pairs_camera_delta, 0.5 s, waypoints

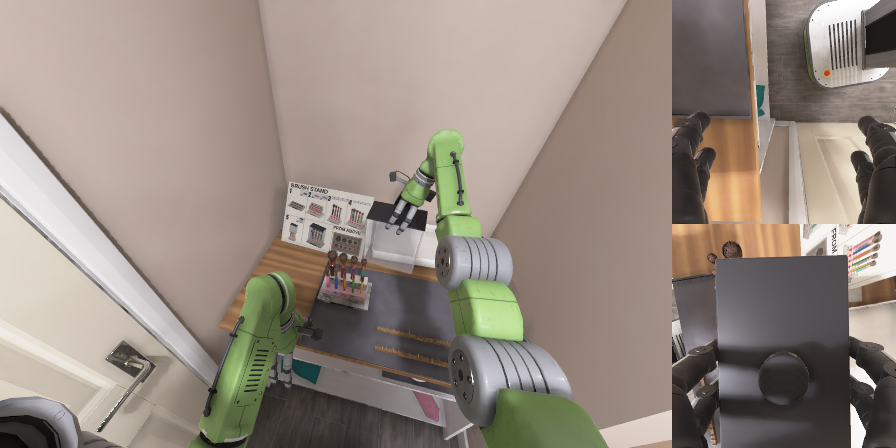R 202 -21 734, -28 67 69, 37 -59 72, 99, tips 19 -58 147, 18 58 147, -18 58 147, -18 -58 147. L -110 325 584, 5 76 65, -26 63 -73, 126, tips 18 74 147, 18 -74 147, -18 -74 147, -18 74 147. Base. Camera 1606, 0 -78 -63

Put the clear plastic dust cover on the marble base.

R: position x=-86 y=-51 z=-55 rotation rx=+0.3 ry=-2.3 rz=-1.1 grip=-15 thumb thumb_x=+0 thumb_y=+18 thumb_z=+1 index index_x=+0 index_y=-28 index_z=+0 middle middle_x=+0 middle_y=-27 middle_z=+0 ring ring_x=+0 ring_y=+28 ring_z=+0 | L: position x=+0 y=+0 z=-1 rotation rx=+0.0 ry=+0.1 rz=-0.1 | base forward=+0 left=+0 turn_left=+0.0
